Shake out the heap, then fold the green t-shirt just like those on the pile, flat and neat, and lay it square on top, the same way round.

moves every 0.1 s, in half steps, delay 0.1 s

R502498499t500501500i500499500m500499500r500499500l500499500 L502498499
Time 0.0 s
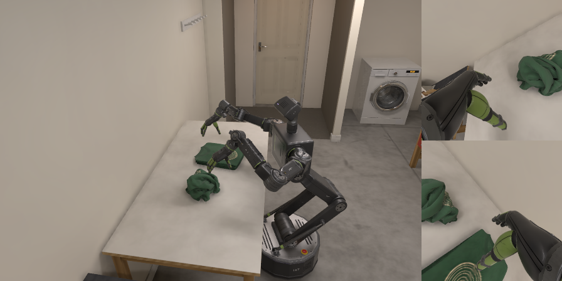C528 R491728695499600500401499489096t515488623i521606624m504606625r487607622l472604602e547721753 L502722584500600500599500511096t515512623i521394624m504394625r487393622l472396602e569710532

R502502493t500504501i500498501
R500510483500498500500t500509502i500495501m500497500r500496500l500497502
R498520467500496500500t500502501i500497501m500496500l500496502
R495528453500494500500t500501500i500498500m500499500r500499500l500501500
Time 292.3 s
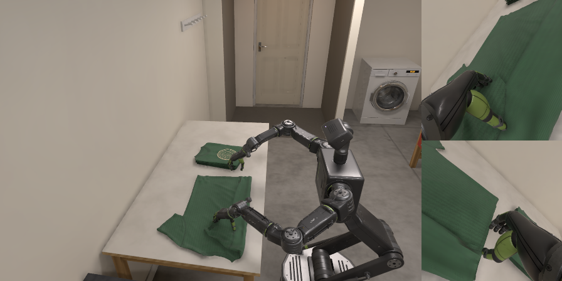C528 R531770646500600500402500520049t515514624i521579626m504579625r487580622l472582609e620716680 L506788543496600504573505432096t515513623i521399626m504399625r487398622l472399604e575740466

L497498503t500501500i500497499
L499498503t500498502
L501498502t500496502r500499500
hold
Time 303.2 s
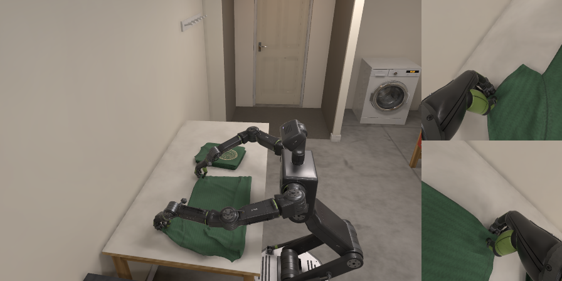C528 R471790654502600500402502519009t516538622i520560624m504564624r487560622l472562609e563725680 L422789543500600500579500438006t516460621i521441624m504437624r488439621l472437609e511739501

R508498499t501511496i500493498m500496499r500499500 L507498495t500496499i500502500m500501500
Rt502520491i500488496m500493498l500499500 L507498497t502483494i499509497m500505498
R506498498t502521490i500488496m500493498r500498500l500498500 L507498497t503475489i499514495m500507497
R506498498t503522489i499486495m501493498 L507498497t503476488i500514494m500507497r500501500
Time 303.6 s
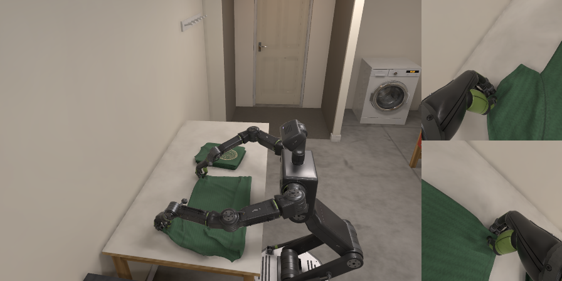C528 R472790654502600500402502519000t516544620i521558624m504560624r487559622l472561609e564725681 L423789542500600500579500438001t516456621i520441624m504439624r488441621l472439609e512739499

R506498498t503522489i499484494m501493498r500498500l500498500 L507498495l500501500
R506498498t503521489i499483493m500494498r500498500l500498500 Lt503478488i499516494m500505499r500501500
R506498498i499482493m500493498r500497500l500497500 L505498496t503478488m500506499r500502500l500502500
R506498498t503522488m500493497 L507498497i498517494
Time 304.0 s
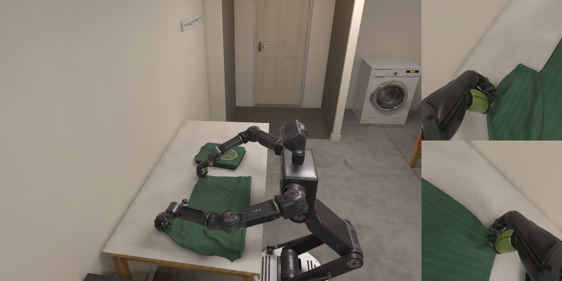C528 R473790654502600500402502519000t516547620i521559625m504557624r487556622l472558609e564725681 L424789541500600500579500438000t516454620i521440624m504441623r488442621l472440609e512739497

R506498498i499481492r500498500l500498500 L507498497t504477488i500518493m501506498r500502500l500502500
R506498498i500480492m501493497r500498500 Li500519493r500502500l501502500
Rt504523488l500499500 Lt504476487m500507497
Ll500502500
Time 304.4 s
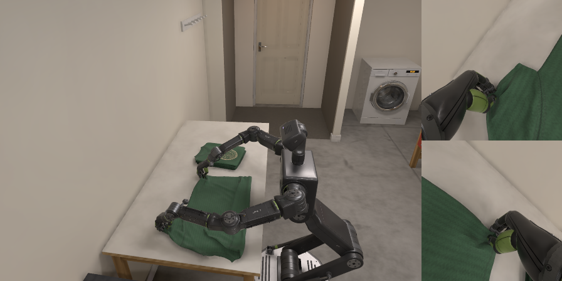C528 R474790654502600500402502519000t515547620i520559625m504556624r487553622l472556609e565725682 L425789541500600500579500438000t516454621i521441625m505442624r488444622l472442609e512740495

Rl500499500 Li499519492m500507497r500501500
Rt504523487i500479492m500492497 Lt504475486
Rr500499500l500499500 Lr500501500
Li498519492
Rt504524486i501478491m501492496l500499500
R502498499t504525486r500499500 L504496499m500507497
R502494499 L503488501501500502500
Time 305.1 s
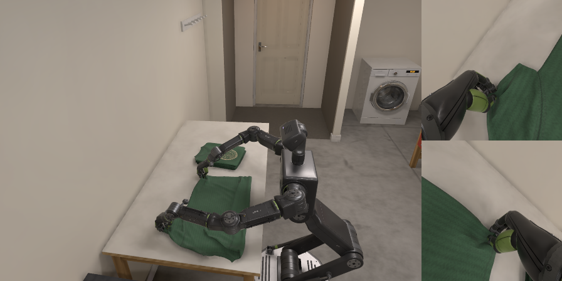C528 R474790654502600500402502519000t515547621i519559626m504556624r487552622l472554609e565725682 L425789541500600500579500438000t517453621i523441625m504442624r488446622l472444609e512740496

R500488500501500502500 L503478501
R501480502501500504500l500499500 L503466503504500505500
R503474501500500504500 L504456505505498507500m501507497
R504472499500500504500 L508446503505494507500
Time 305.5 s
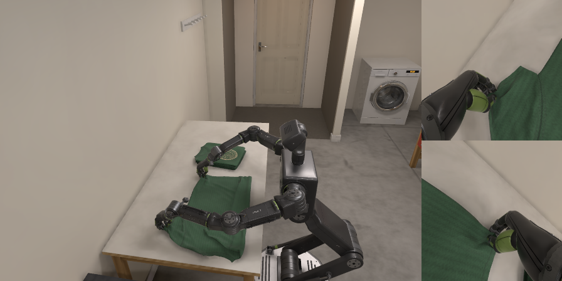C528 R473788654500600500402500519000t515547621i519559626m504556624r487551622l472554609e565724682 L425785542498600501579502439000t517453621i524441625m503443624r488446622l472444609e513739493

R506472498502500506500 L513440499505492507500
R508472499 L520440497505490507500
R510474498501500504500 L528442496505490507500
R512476498500500504500 L535446495505490507500
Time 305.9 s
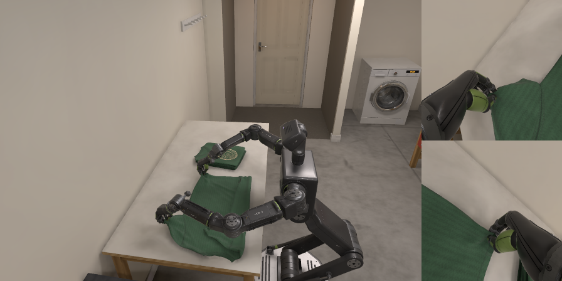C528 R474782654497600501402497519000t515547621i519559626m504556624r487551622l472553609e567722683 L427773542493600505582509443000t517453621i524441625m504443624r488446622l472444609e514736486

R516478496 L537448496505488507500
R516478496501500502500 L539448496503488503500e512478465
R516478496 L541450495500488500500
R518480497501500502500 L547454493500486500500
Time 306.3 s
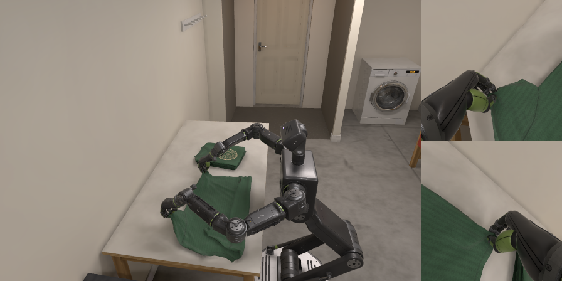C528 R477778653495600501402495519000t515547621i519559626m504556624r487551622l472553609e570721685 L434762541487599507586514451000t516453621i524441625m504442624r488446622l472444609e517732476

R520482497 L551460493500486500500
R522484496 L552464491499486498500
R520486497 L552470491499486498500
R520488497 L554474490500486496500i496519492
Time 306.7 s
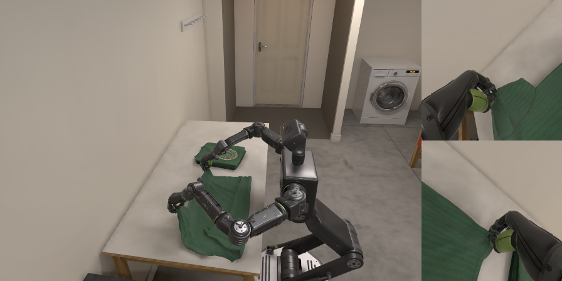C528 R481774653494600501402494519000t515547621i519559626m504556624r487551622l472553609e573720687 L445753540487599505591514460000t516453621i524441625m504442624r488446622l472444609e520729470

R522490496 L557476491500484496500
R524490495 L558480490499484496500i497520492
R524492495501500502500 L560482490498486494500r500501500
R524494495 L560486488498484494500m501508497l500501500e513484484
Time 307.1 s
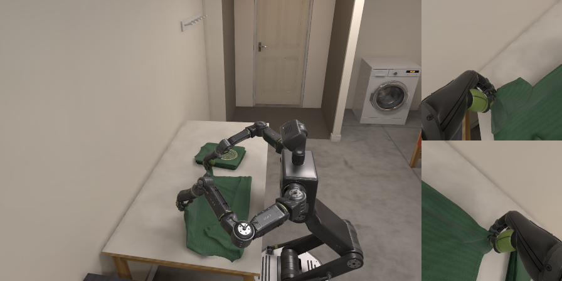C528 R485772652494600501402494519000t515547621i519559626m504556624r487551622l472553609e576719688 L457749538489599504595512471000t515453621i521441625m504442624r488446622l472444609e523727465

R524496495 L560492488499484496500
R524498495 L560498488499486496500
R522500496 L560504488499488496500t504475486
R522502496 L560510488499488496500
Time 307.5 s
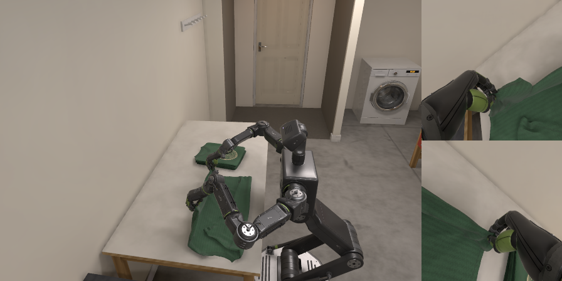C528 R490772651493600502402493519000t515547621i519559626m504556624r487551622l472553609e580719690 L470747535491600502598509483000t515453621i523441625m504443624r488447622l472445609e526724461

R522504496 L560514488500488496500
R522506496 L558518488500488496500
R522508496 L556520489499488496500i497520491
R520508497 L554524490499488496500
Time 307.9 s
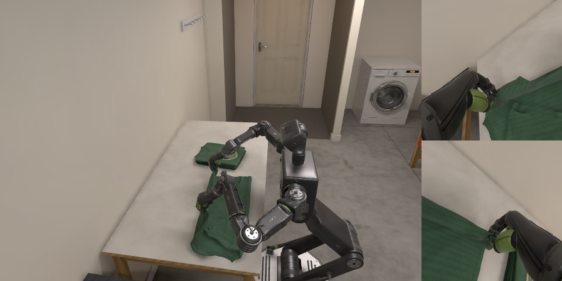C528 R495773650493600501402493519000t515547621i519559626m504556624r487551622l472553609e583720691 L483750532493600501599507492000t515453621i523441626m504442624r488447621l472445609e529725457

R518506497 L552528491499490498500
R519508495501500502500 L550534489500490500500e512506487
R518508495 L548540490500490500500
R516510496 L544542492499490498500
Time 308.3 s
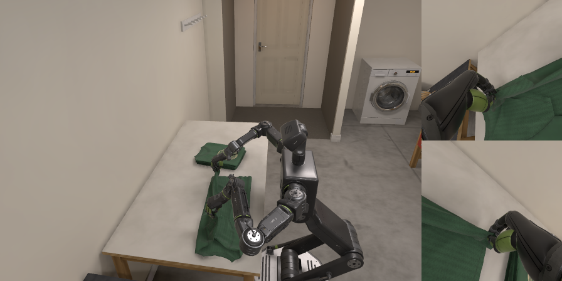C528 R499775649493600502402493519000t515547621i519559626m504556624r487551622l472553609e585721692 L494757530494600500600506500000t514453621i521441625m504442624r488447621l472445609e531727455

R514512497499500503500 L538546492499490498500
R514514497 L534548493500490500500
R514516497501500502500 L532548494500492500500m500509496
R510518498 L526544494500494500500
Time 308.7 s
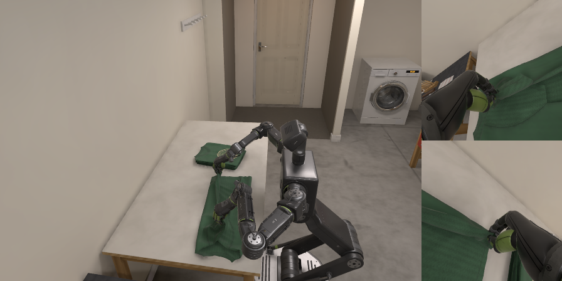C528 R501778649491600501402491519000t515547621i519559626m504556624r487551622l472553609e587723693 L502768528495600500600505508000t514453621i521441625m504442624r488447621l472445609e533731454

R508516499501500502500e505500502 L519542495499494498500
R506512500 L512532498499494498500
R504508499501500502500 L506522500
L504512499
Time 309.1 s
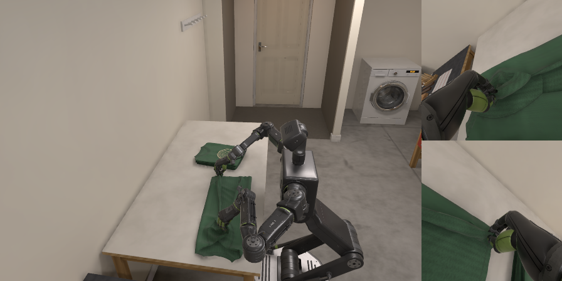C528 R503782648490600502402490519000t515547621i519559626m504556624r487551622l472553609e588723693 L506777528495600499599505513000t514453621i520441625m503442624r488447621l472445609e533736454

hold
hold
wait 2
R504500499 L502500499501498502500
R508502499501500502500 L502506499
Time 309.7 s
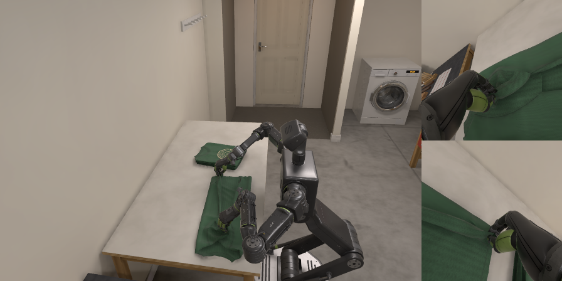C528 R503783648490599502402490519000t515547621i519559626m504556624r487551622l472553609e588724693 L506778527496600499599505513000t514453621i520441625m503442624r488447621l472445609e533736454

R512506498 L504512500
R516508496500500504500 L504514500500498500500
R516508496 L504516499
R516508496501500504500 L502516499501498502500
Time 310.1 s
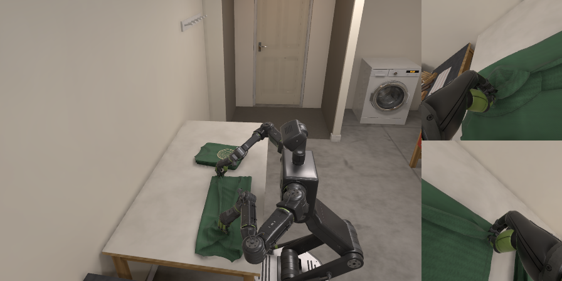C528 R505784648488599502403488519000t515547621i519559626m504556624r487551622l472553609e590725694 L507781528495600499599505514000t514453621i520441625m503442624r488447621l472445609e533738454

R512506498 L502512499501498502500
R508504499501500502500 L502508499
R504502500
R504500499
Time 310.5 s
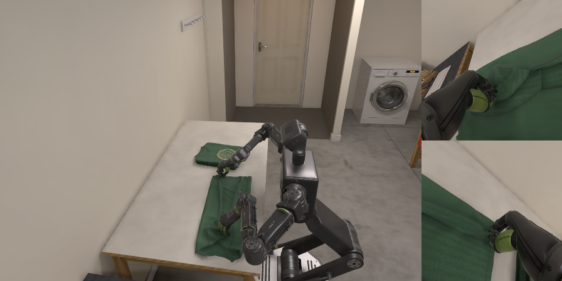C528 R507786647486599503403486519000t515547621i519559626m504556624r487551622l472553609e592726694 L507784528494600500599506515000t514453621i520441625m503442624r488447621l472445609e534740454

hold
hold
hold
R500496500 L502496499
R500494500t503516492i501484494m500495498r500503500l500503500 Lt504484492i500515494m501505498r500498500l500498500
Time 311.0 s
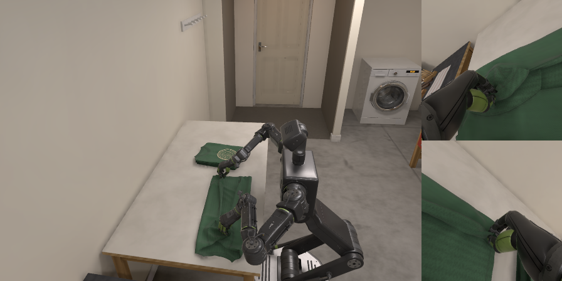C528 R508786647486599503403486519000t515547621i519559626m504556624r487551622l472553609e592726694 L507784528494600500599506515000t514453621i520441625m503442624r488447621l472445609e534740454

R502494499t501499500i501495498m500502500r500508500l500507500 L502494499t502502500i500505498m501500500r500494500l500494500
R502494499t500486503i501502499m500506500r500511500l500510500 Lt501515503i500497500m501495501r500491500l499491500
Rt499481504i500507500m500510501r501508499 L502494499t501520504i499493500m500492501r500491500l500491500
R502494499t499483503i500506500m500506501r500505500l500507500 Lt501518503i500494500m500494500
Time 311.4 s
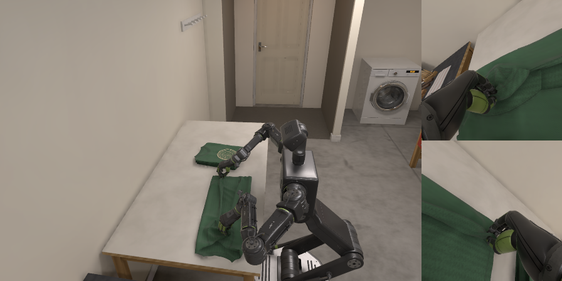C528 R508785647486599503403486519004t516540623i521559625m504559624r487560622l472561609e592726694 L507783528494600499599506515006t515461623i521440625m504440625r488440621l472438609e534739454

R502494499t499488501i500508501m500507501r500508500l501508500 L500494500t500511501i500493500m500493500r500493500l501493500
R502494499t500495500i500504500m500504500r500506500l500507500 Lt500504500m500496500
Rt500496500i500506500m500506500r500507500l500507500 L502496499t500504500i500495500m500495500r500494500l500494500
R502496499 L502496499l500496500
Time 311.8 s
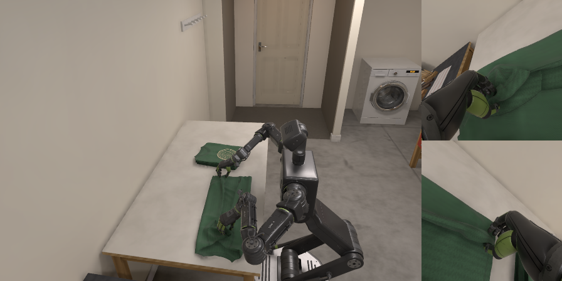C528 R508784647486599503403486519027t515525625i521568626m504568625r488568621l472570609e592725694 L507783528494600499599506515028t515475624i521432625m504432625r488432621l472430609e533739454

R502496499 Lt500502500
Li500499500
hold
L502498499
hold
R500496500t500499500 L502496499
R500490500499500498500 L499492498e498488501
